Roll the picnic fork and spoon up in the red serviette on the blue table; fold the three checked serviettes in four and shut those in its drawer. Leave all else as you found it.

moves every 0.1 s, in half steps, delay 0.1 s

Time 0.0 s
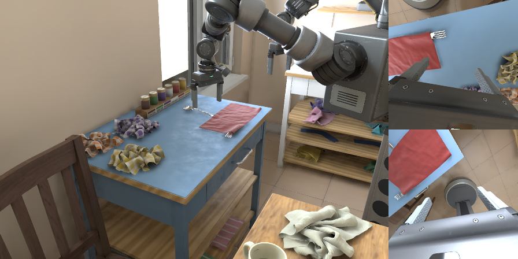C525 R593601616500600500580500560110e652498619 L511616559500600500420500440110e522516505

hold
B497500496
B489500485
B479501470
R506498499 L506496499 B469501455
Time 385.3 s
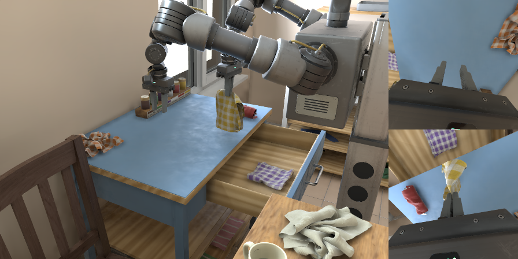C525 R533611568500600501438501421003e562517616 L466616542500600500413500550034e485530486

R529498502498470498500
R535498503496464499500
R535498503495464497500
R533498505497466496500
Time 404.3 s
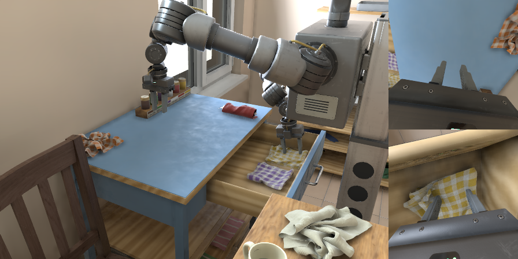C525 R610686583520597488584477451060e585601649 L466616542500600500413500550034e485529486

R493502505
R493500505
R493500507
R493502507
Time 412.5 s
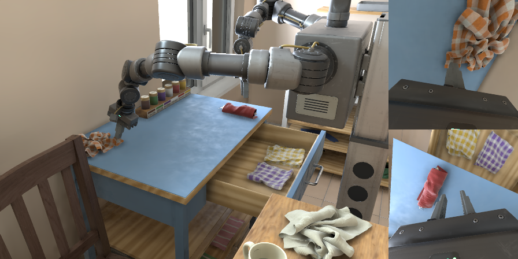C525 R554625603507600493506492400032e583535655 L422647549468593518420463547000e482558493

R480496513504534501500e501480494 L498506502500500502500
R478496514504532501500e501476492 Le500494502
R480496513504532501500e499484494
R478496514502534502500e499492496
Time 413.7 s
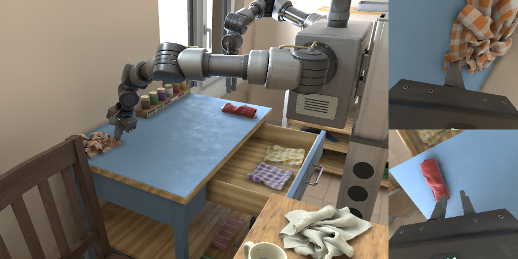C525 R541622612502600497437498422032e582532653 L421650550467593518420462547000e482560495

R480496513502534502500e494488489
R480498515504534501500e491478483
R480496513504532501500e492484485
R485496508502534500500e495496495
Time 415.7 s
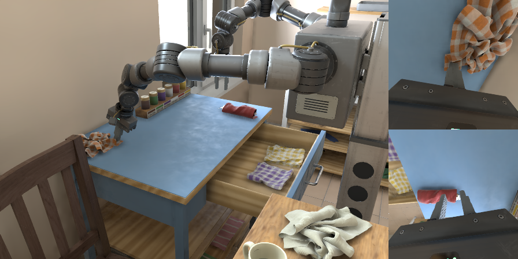C525 R530621619500600500409500542032e579531650 L421650550467593518420463547000e482560495

hold
R500500500
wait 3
R500498500
hold
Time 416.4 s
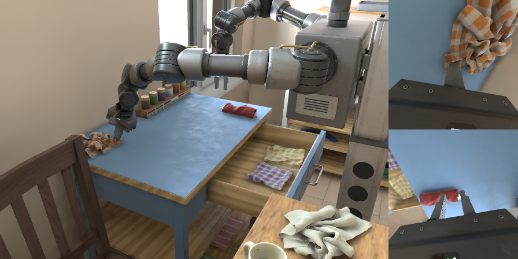C525 R530621619500600500413500549032e578532650 L421650550467593518420462547000e482560495

hold
hold
L496510503502500500500
L492518503
L494514503
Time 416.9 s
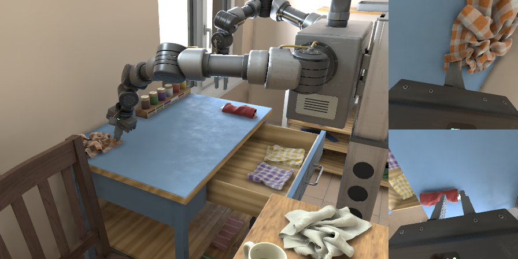C525 R530621619500600500413500549032e578531650 L421650550467593519420462546000e482560495

hold
hold
hold
hold
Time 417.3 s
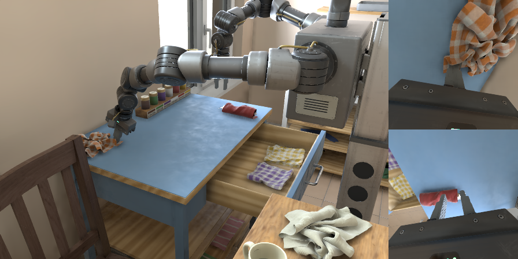C525 R530621619500600500413500549032e578531650 L420652550468593519420462546000e482562497

L498502500
hold
L500502500
L500502500
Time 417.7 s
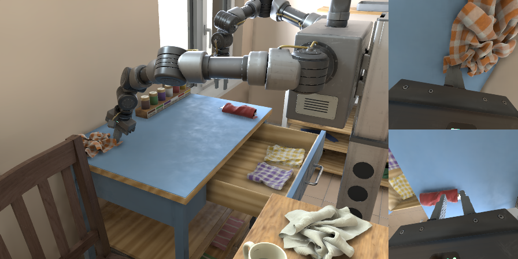C525 R530621619500600500413500549032e578532650 L420653550468593519420462546000e483562497

hold
L504502501
L511502504
L515502506
L517504505500500498500
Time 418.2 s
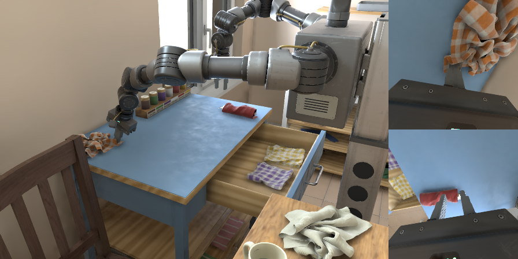C525 R530621619500600500413500549032e578532650 L421653551467592519420462546000e482562496

L524506508
L537506515499500496500
L547508519497500496500
R500500500 L549510519497500494500
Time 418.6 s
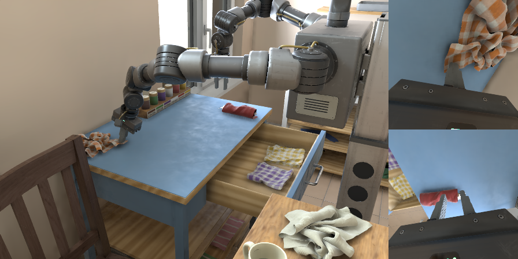C525 R530621619500600500413500549032e578532650 L426653553468593519419463546000e482561496

L551512518
L552514520497500494500
L554514520497502492500
L556516522497502492500
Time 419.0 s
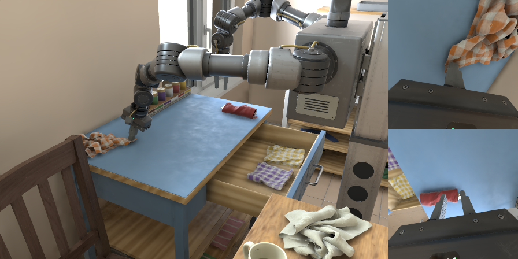C525 R530621619500600500413500549032e578532650 L435653556469594517419465546000e482559496

L556516520497500492500
L558516521
L558516521499502492500
L558516521496502490500
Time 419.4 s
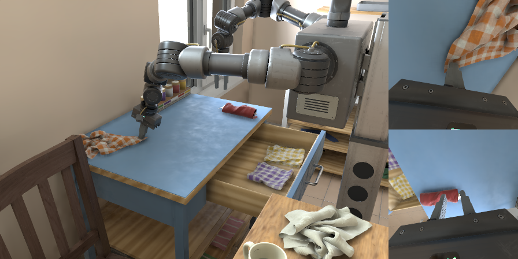C525 R530621619500600500413500549032e578532650 L445653560471595515418467547000e483559498

L558516521
L560516521499502492500
L560516521499502492500
L560516521497500492500
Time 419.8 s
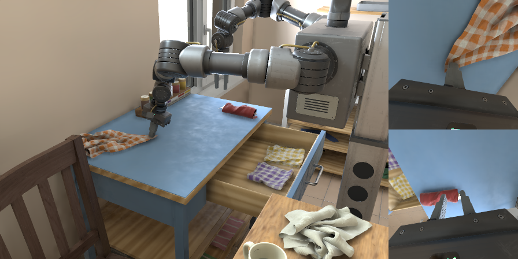C525 R530621619500600500413500549032e578532650 L454653563474595514417470547000e484558501

L560516523496500490500
L561514525
L561514525499502492500
L560514523499502492500
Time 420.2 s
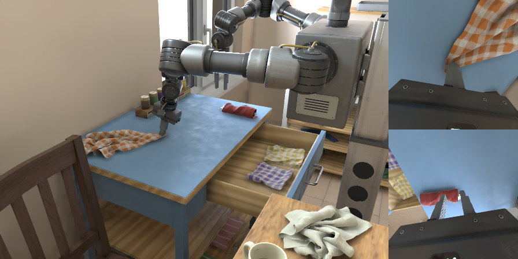C525 R530621619500600500413500549032e578532650 L466653568477596512416474548000e485558505

R500500500 L558514523497502492500
L560514523497502492500
L560512523499500492500
L560512523499500492500
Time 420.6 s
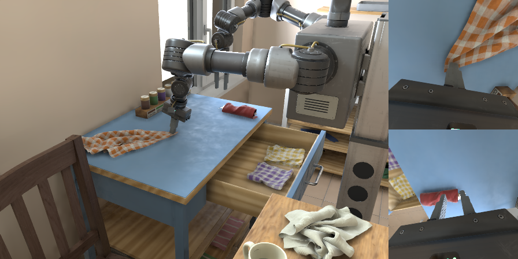C525 R530621619500600500413500549032e578531650 L477653572480597511416477548000e487558510

L558512523
L558512523499502494500
L558510523497502492500
L560510523497500492500
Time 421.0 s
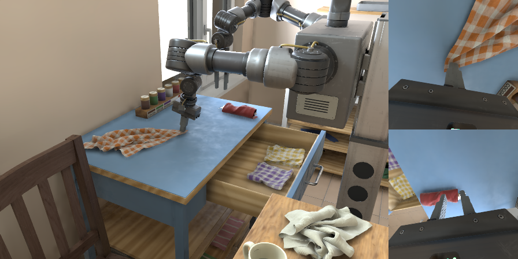C525 R530621619500600500413500549032e578531650 L487653576482598510415480549000e490559515

L552510522499500494500
L543510518
L530508514
L519508507
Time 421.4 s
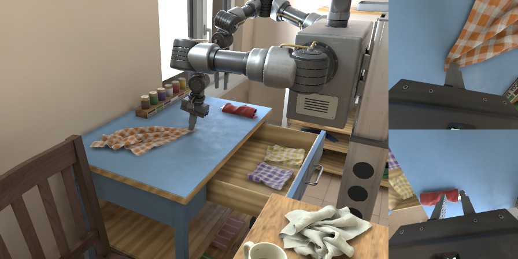C525 R530621619500600500413500549032e578531650 L495653580484598508415482549000e493560521

hold
hold
L507484503499500494500
R500500502500502500500 L504460499496500490532
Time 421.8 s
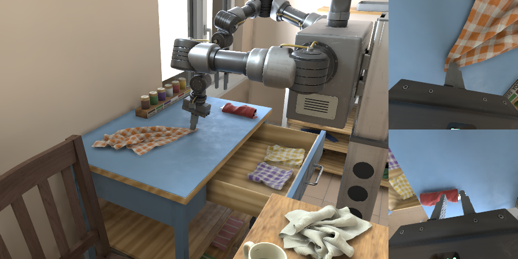C525 R530621619500600500413500549032e578531650 L497653580484598509415482549000e493560521

R500500502 L488444490496500490500e494454487
L478440477496500490500e493440481
Re499494496 L473440470495500491500e492440473
R500500500502500502500 L471444468495500491500
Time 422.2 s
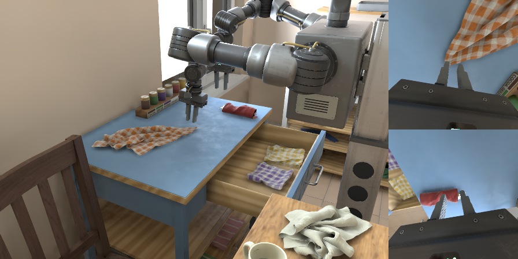C525 R530621620500600500414500550032e579532650 L495643578491599506414489550020e492551519

L461462457
R495502497 L453482445497500496500
R480512473 L447492435497500496500
R461524447 L447494435497500496500
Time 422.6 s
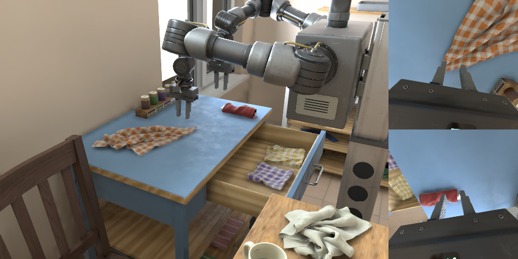C525 R529621619499600501414499550032e578531649 L486634567496600503413495550032e489544510

R452530437 L446494436
R452528437 L446494438500500498500
R454528438 L448494437497500496500e488486447
R454528436 L448492437
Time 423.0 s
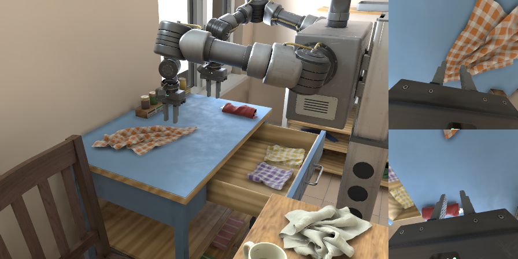C525 R520627607500600501414500550032e567536640 L475633555498600502413497550032e484544497

R454528438 L448492439498500498500
R452528439e457518432 L448494437
R454528438 L448494437497500496500
R456526440 L450492441
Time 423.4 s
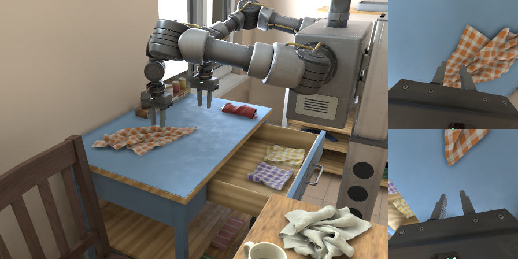C525 R510633594500600501414500550032e557541626 L464631542500600501413499550032e482542487

R474516462 L470494462
L490498487
hold
R501500504
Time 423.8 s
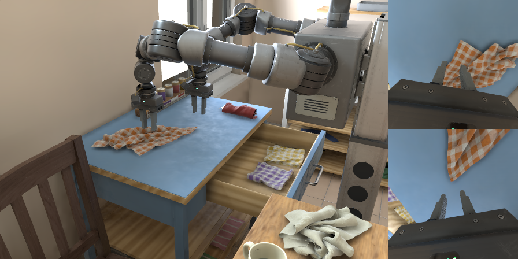C525 R504637585500600501413499550032e552544616 L457630533501600500413501550032e481541481

hold
R497502496 L497506496500502500500
R490518489 L482530487502508502500
R481534481500500502500 L464558475503516504500
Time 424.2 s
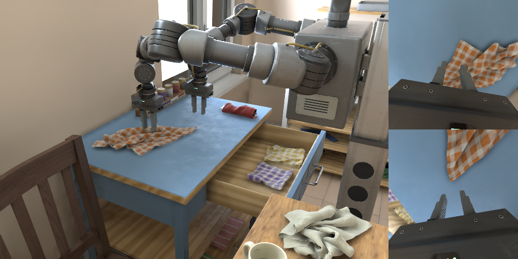C525 R504637585500600501413499550032e552544616 L457631533501600500414501551032e481541482

R476544475501500504500 L455574469503520506500
R476542475503500504500 L455570469503520506500
R488526486 L473540482501512504500
R497506494500500502500 L493512495
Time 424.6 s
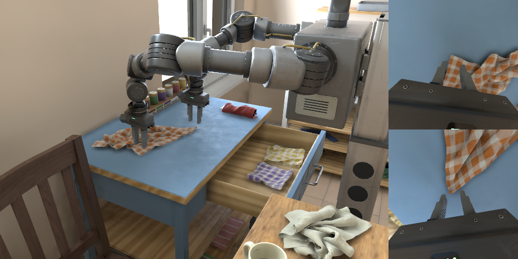C525 R499645581498600501414497550032e549551609 L448645528498600502421497561032e480550479

R502498502
hold
hold
hold
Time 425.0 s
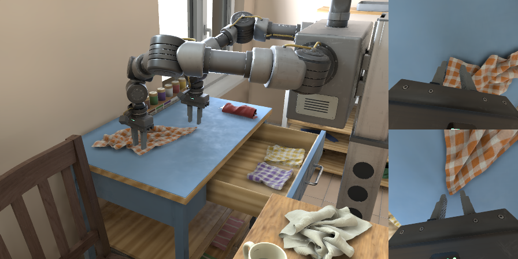C525 R499646580497600502414497550032e549552609 L447646527497600502422497563032e480551479

L500500498
R500500500
hold
hold
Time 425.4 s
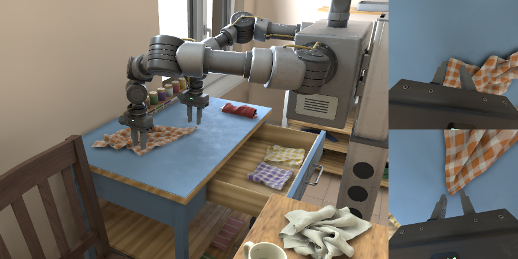C525 R499646580497600502414497550032e549552609 L447646527497600502422497563032e480551479

R500514498 L500514500
R500526498 L500526500500502500500
R502532498 L500532500
R500530500 L500528502
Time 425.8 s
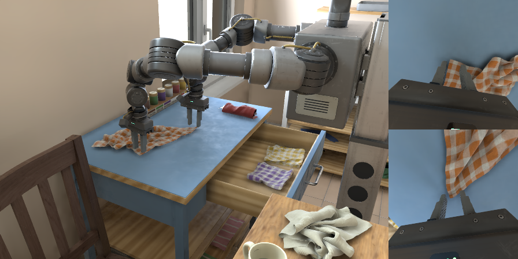C525 R498649580497600502414497550032e548554608 L447650527497600502423497563032e480553479

R500520500 L500518502
hold
hold
hold
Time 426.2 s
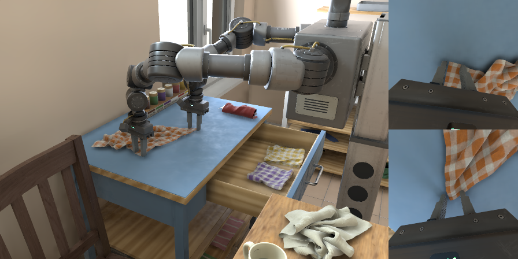C525 R498653580497600502414497550032e548557607 L447653527497600502423497563032e480555480

hold
hold
R502498502
L502498500
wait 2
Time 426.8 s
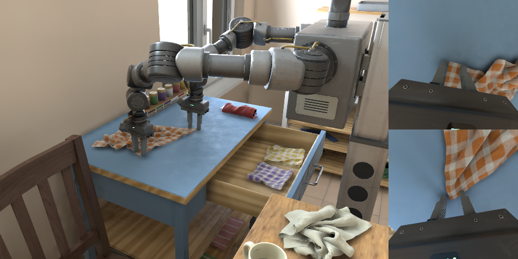C525 R499653580497600502414497550032e548557608 L447653527497600502423497563032e480555480

hold
R500502500 L500502500
R500504500
R500504500 L500504502
R500504500 L500504502
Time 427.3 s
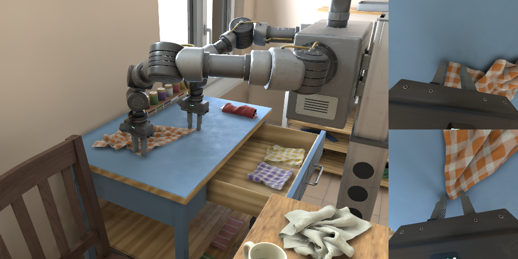C525 R499653580497600502414497550032e548557608 L447653527497600502423497563032e480555480

R502504500 L500504500
R502504500 L500504500
R500504500500500500495 L500504500500500500495
R498506500
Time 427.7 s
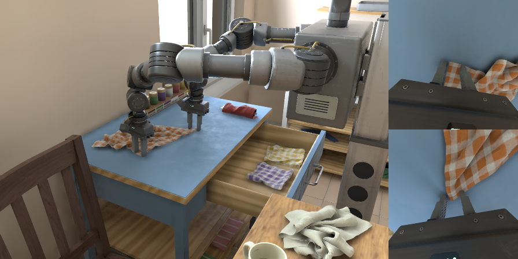C525 R499654580497600502414497550032e548558608 L447654527497600502423497563032e480556480

R498506500500500500490 L496504503500500502492
R494504503 L496504503500500500500
R496504503500500500494 L496504503500500500495
R496504503 L496504503
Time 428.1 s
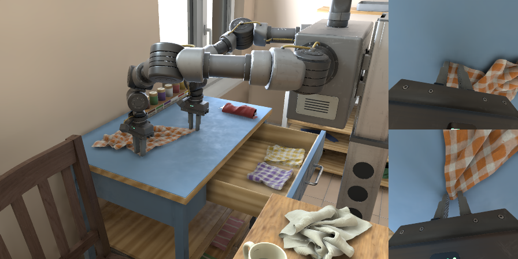C525 R499654580497600502414497550022e548558607 L447654527497600502423497563022e480556481

R498504502500500500495 L498504500500500500495
R496504503 L496504503
R498504502500500500494 L496504501500500500494
R496506503500500500494 L496504501500500500494
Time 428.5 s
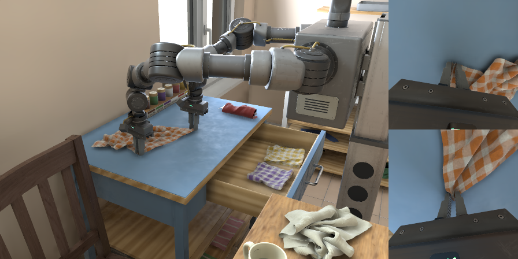C525 R498654581496600502414496550006e548558607 L446653528497600502423496564006e480556481

L498504500
R500504500
hold
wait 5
R500494502 L500494500
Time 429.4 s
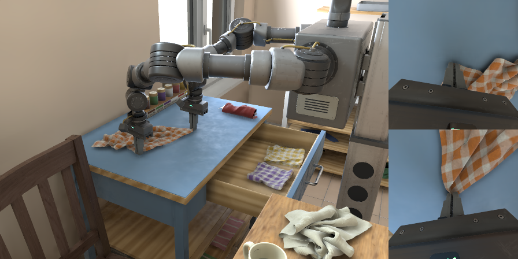C525 R498654581496600502414496550003e548558607 L446653528497600502423496564003e480556481

R500482502500500498500 L500482502500498500500
R501472504 L502474502
R503466506 L507466503500498500500
R508448523505500505500 L518448513503496504500
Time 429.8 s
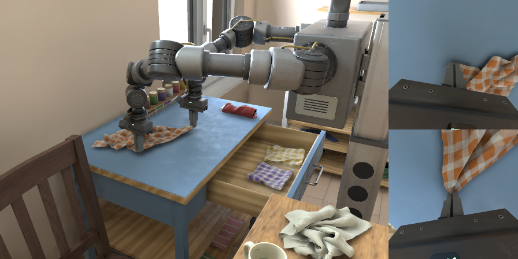C525 R498649581497600502414497550003e548556608 L447650528497600502422496563002e480554481

R512430539507500509500 L532428523505492509500
R514418548508500513500 L541418528508490513500
R514418550506500513500 L541416528508490513500
R514418550508500513500e536432547 L539420528508492513500e509448482
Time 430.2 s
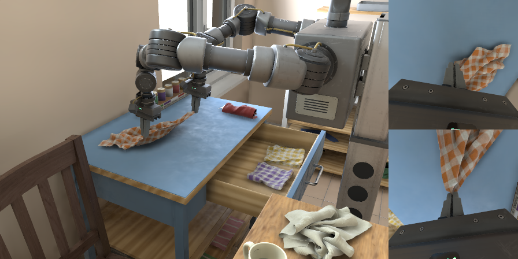C525 R499637588491599506414489550003e552545617 L452637532491599505420489559002e480546476

R512420549508500513500e536432539 L535422527510492513500e510446488
R503420544508498513500 L522420527510494511500
R492420540508500513500 L511418529508496511500
R487420536508500511500 L503420530508496511500e515452508
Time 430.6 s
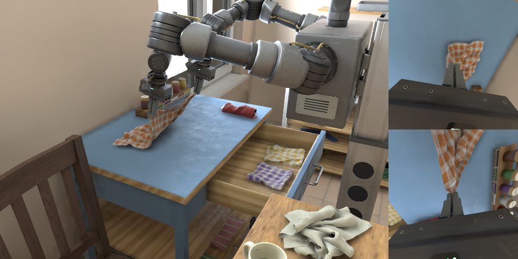C525 R501619599481597512416478549003e560531626 L459619538481597512418477553002e482535473

R488420538508500511500 L501420530508496513500e522438509
R490420538508500513500e535440505 L500420528508496513500e524438508
R490418538506500513500e538434500 L503418530508498513500e524448508
R487418536506500513500e536442500 L503418530508498513500e522456509
